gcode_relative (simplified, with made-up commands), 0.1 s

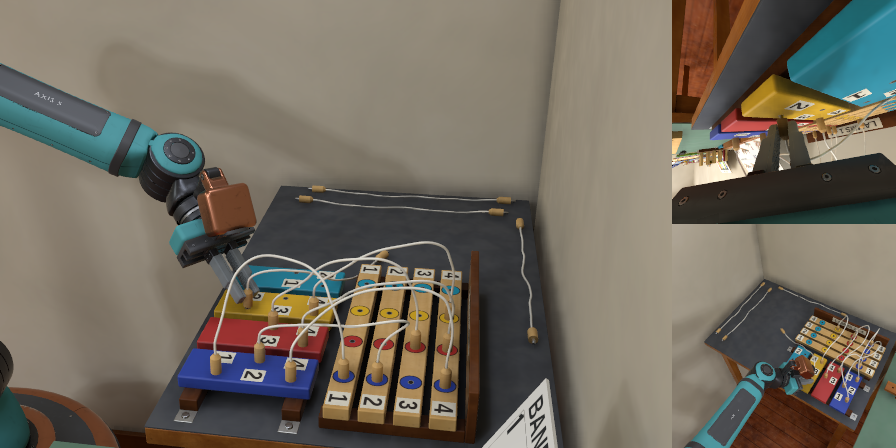R 435 -358 62, 14 -78 -61, 98 18 0, 13. Base. Camera 45 -1278 642, 46 78 -43, 86 -51 0

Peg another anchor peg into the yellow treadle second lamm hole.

G91 G1 X-0.1 Y0.1 Z-2.6 A0.0 B0.0 C0.0 S0.0
